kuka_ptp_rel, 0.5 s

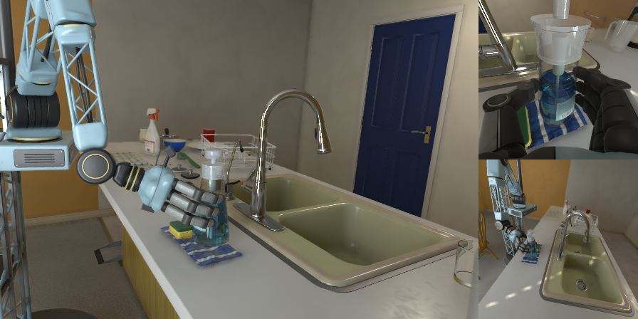R joints 67 42 3 123 114 61 -76, 542 -506 1041, 93 -10 -34, -10 -99 0, 65, tips 0 -46 175, 30 34 178, 0 42 178, -30 45 178. Torso joints 585. Camera 341 -1307 1332, 32 93 -21, 95 -31 5

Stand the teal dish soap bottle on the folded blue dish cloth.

PTP_REL {A1 0.02, A2 1.88, A3 -0.19, A4 -0.15, A5 0.62, A6 0.83, A7 -1.74}
GRIP(50.2)
